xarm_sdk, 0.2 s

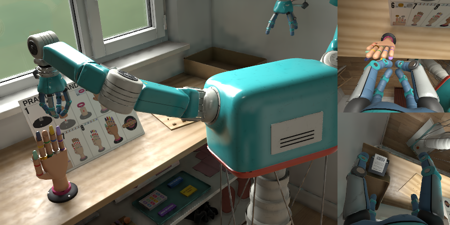R 437 -324 328, 0 0 -100, 0 100 0, 126, tips 0 -73 123, 72 0 123, 0 72 123, -72 0 123. L 158 681 288, -2 2 -100, 94 -35 -2, 13, tips 0 13 123, 13 0 122, 0 -13 123, -14 0 122. Base. Camera -936 692 797, 84 -28 -46, -35 -93 -7
right.set_servo_cartesian([437.2, -323.8, 328.5, 180.0, 0.0, 180.0])
right.set_gripper_position(850)
right.move_thumb(0.0, -72.6, 123.2)
right.move_index(72.4, 0.0, 123.3)
right.move_middle(0.0, 72.4, 123.3)
right.move_ring(-72.4, 0.0, 123.3)
left.set_servo_cartesian([158.2, 681.3, 288.1, -178.6, -0.8, 69.4])
left.set_gripper_position(87)
left.move_thumb(0.0, 13.1, 122.5)
left.move_index(13.1, 0.0, 122.3)
left.move_middle(0.0, -13.1, 122.7)
left.move_ring(-13.6, 0.0, 122.5)
base.move(0.0, 0.0, 0.0)

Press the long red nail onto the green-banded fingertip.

right.set_servo_cartesian([437.4, -323.9, 328.1, 180.0, 0.0, 180.0])
left.set_servo_cartesian([179.2, 636.5, 278.6, -178.9, -0.7, 68.3])
left.set_gripper_position(103)
left.move_thumb(0.0, 13.7, 122.7)
left.move_index(14.0, 0.0, 122.8)
left.move_middle(0.0, -14.4, 123.4)
left.move_ring(-13.5, 0.0, 122.3)
base.move(0.0, 0.1, 0.0)
